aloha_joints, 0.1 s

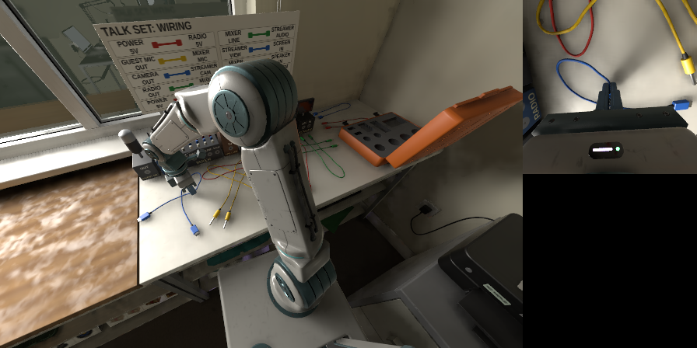R joints -17 21 23 109 -15 53 119, 440 249 19, 2 -7 -100, -95 -31 1, 2. Torso joints 319. Base. Camera -2 126 548, 62 -21 -75, -32 -95 0
[-0.291, 0.370, 0.395, 1.910, -0.259, 0.934, 2.075, 0.02, 0.319, 0.000, 0.000, 0.000]

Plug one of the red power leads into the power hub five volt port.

[-0.291, 0.371, 0.394, 1.909, -0.260, 0.934, 2.076, 0.16, 0.319, 0.000, 0.000, 0.001]
